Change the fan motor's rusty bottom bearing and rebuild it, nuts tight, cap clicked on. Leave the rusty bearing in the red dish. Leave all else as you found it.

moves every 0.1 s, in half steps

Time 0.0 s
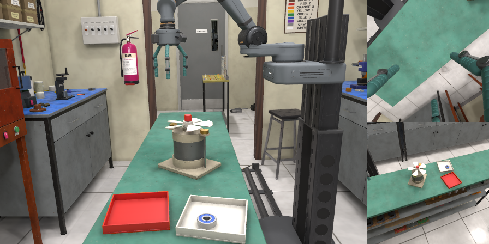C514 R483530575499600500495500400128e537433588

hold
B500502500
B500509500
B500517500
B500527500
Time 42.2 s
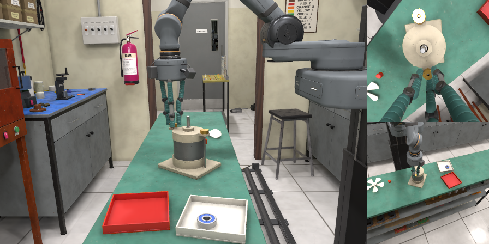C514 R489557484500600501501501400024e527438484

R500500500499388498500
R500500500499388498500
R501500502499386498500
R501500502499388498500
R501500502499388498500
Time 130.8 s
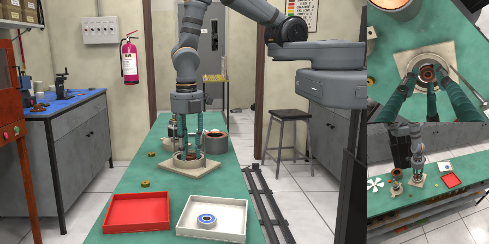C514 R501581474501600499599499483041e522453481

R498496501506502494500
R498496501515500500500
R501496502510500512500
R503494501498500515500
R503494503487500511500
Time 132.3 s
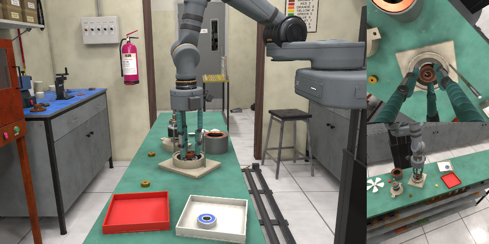C514 R501578474500600500598500483040e523450480

hold
R500484500
R502460499
R504430499
R502412499
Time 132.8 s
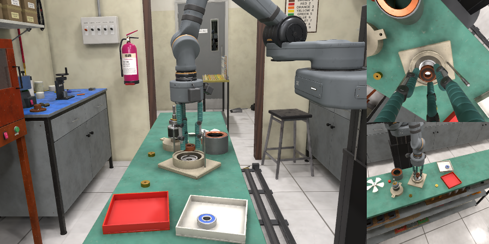C514 R501570474500600500598500483040e527444481

R500406500
R499414498
R494432487
R487454471
R474478445
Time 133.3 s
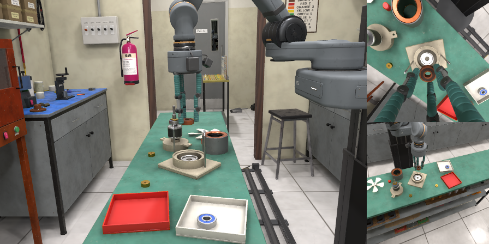C514 R500550471500600500598500483040e538433482

R465492421
R460506408
R459516404
R460524406
R460528406
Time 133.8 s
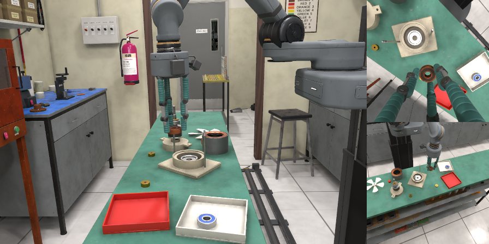C514 R490552448501600501598499483040e529440465

R460532406
R460536408
R462542411
R462546413
R463550415
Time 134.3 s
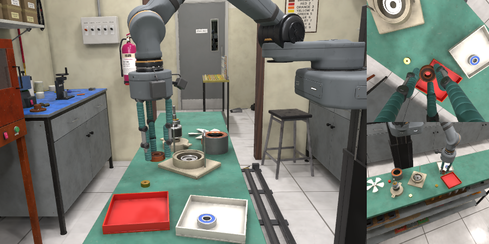C514 R479563423502600501598499483040e519453446

R464556419
R467566429
R473572439
R482570462
R490564482
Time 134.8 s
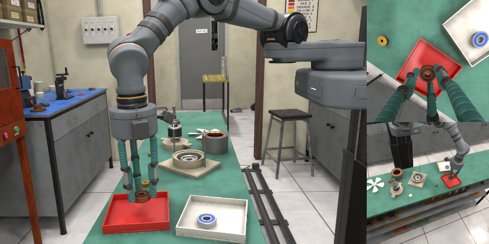C514 R472580406502600501598499483040e512473432

R494546495
R498526501
R501512502
hold
hold
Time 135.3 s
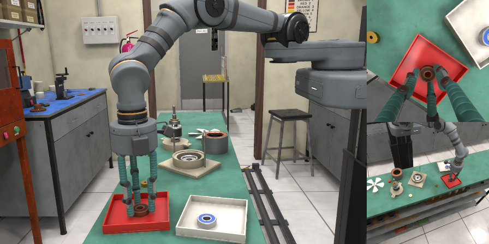C514 R471587405500600500599500483040e511478431

R501504502
R501502502500500500511
hold
hold
hold
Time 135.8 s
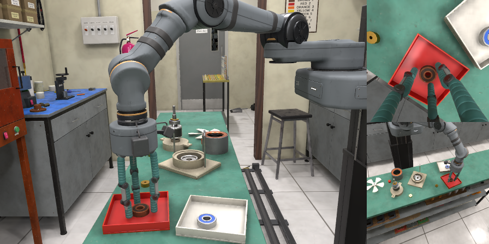C514 R471587405500600500598500483052e511478431

hold
hold
R500486500
R504472499
R521466493
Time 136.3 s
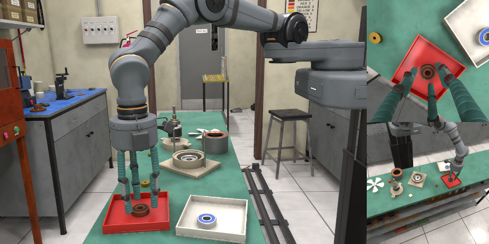C514 R472583405500600500598500483052e512476431

R542470487
R564474478
R582480474
R593488471
R593496471
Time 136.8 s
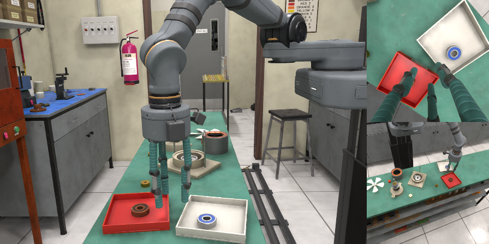C514 R492578398500600500598500483052e522464428

R592500471
R583504472
R563508480
R540512487
R517508495
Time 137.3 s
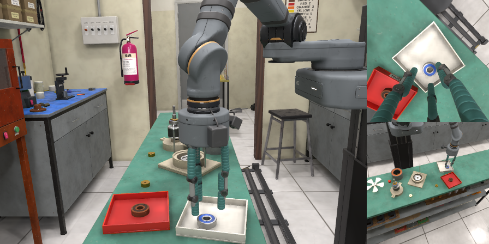C514 R509580393500600500598500483052e531459422

hold
R500500500500500500500
hold
hold
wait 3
R499500498
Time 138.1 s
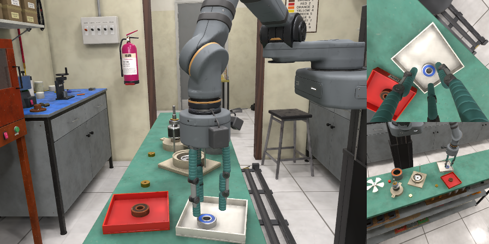C514 R509580393500600500598500483052e532460421

hold
hold
hold
R499516498
R501530496
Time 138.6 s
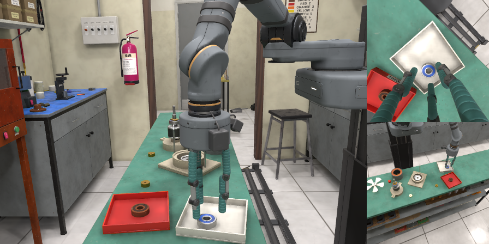C514 R509582392500600500599500483052e531461421

R501532496
R499526498
R500514500
hold
hold
R500500500500500500479
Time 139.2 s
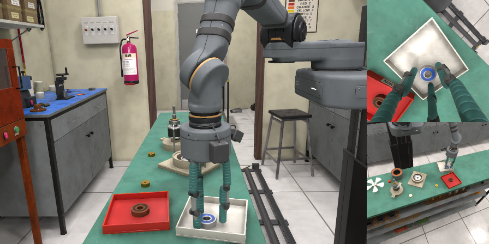C514 R509586392500600500598500483052e530465419

hold
hold
hold
hold
hold
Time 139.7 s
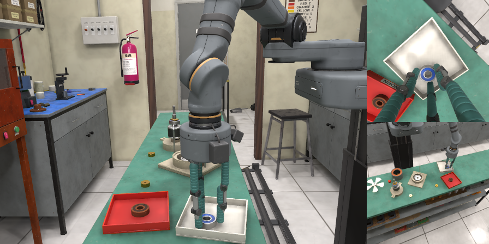C514 R509586392500600500598500483041e530465419

hold
hold
hold
hold
R500482500
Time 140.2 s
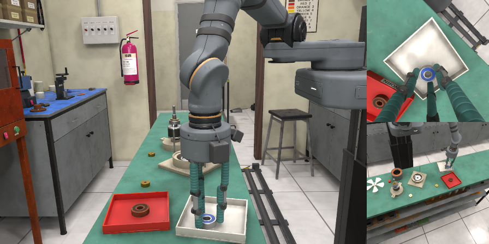C514 R509586392500600500598500483040e530465419

R499464504
R498448520
R496442541
R494440563
R492440582
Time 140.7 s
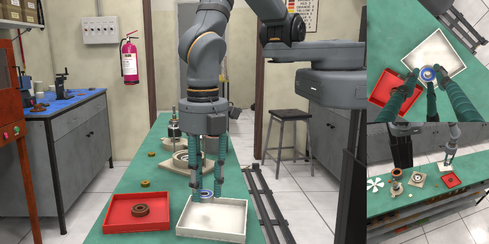C514 R508573400499600500599500483040e532453428

R491442591
R490446595
R493450597
R491454597
R491456597
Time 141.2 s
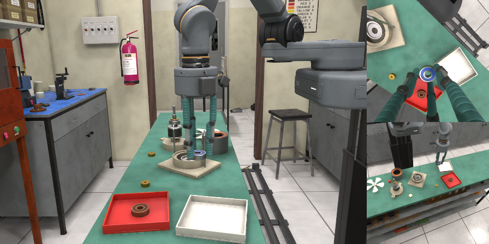C514 R506559425499600500599500483040e535440450

R489460600
R490462602
R491466604
R490472602
R489478604
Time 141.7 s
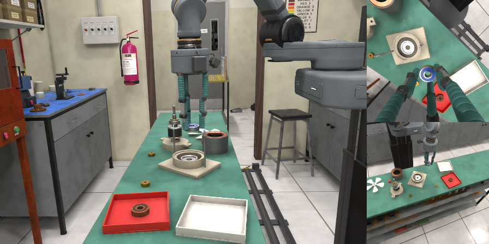C514 R503549452500600500599500483040e539432470

R489490600
R491504591
R493524565
R496542539e479524521
R498566515
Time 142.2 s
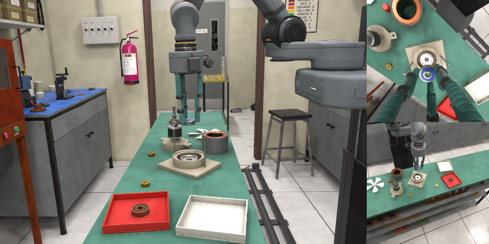C514 R501553473500600500598500483040e538434483

R501582502500500500500
R500574500
R500552500
R500524500
hold
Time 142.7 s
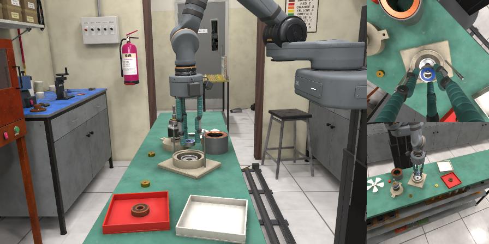C514 R501569474500600500598500483040e528444481

hold
hold
R500516500
R500534500
R500546500
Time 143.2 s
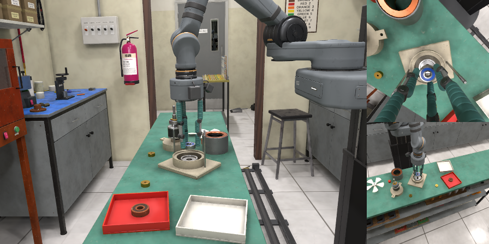C514 R501573474500600500598500483040e526446480

R498546501
R500534500
R500520500
R500514500
R500514500
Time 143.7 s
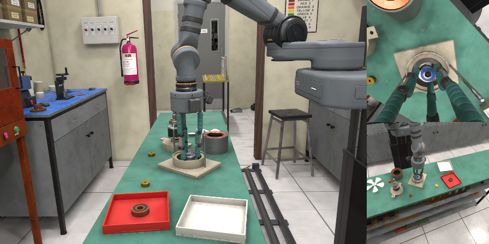C514 R501580474500600500598500483040e522452479

R500518500
R500522500
R500520500
hold
hold
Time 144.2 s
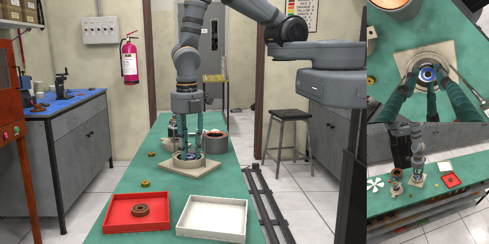C514 R501581474500600500598500482040e522453479

R500510500
R500504500499500498510
R500502500499500498505
hold
hold
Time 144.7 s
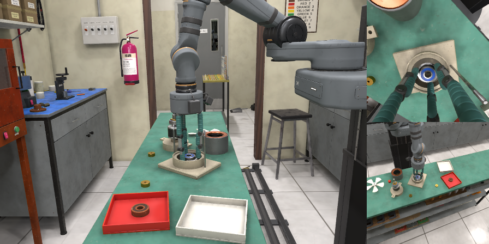C514 R501581474500600500598500483045e522453479

R502498499
hold
hold
R500486500
R500474500500500500475
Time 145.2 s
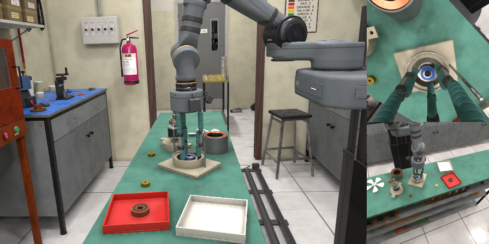C514 R501579473500600500598500482045e522452479

R500480500
hold
hold
hold
hold
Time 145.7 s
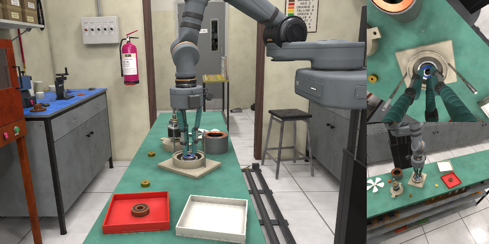C514 R501578473500600500598500483020e523450480

hold
R500508500
R500516500
R500520500
R500518500
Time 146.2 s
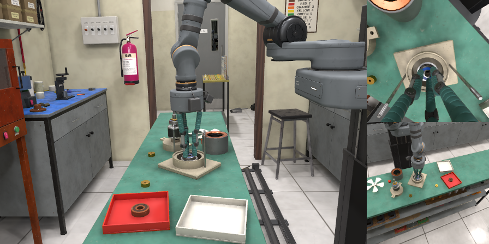C514 R501580473500600500598500483020e522451479

R500522500
R500528500
R500530500
hold
hold
R498512501
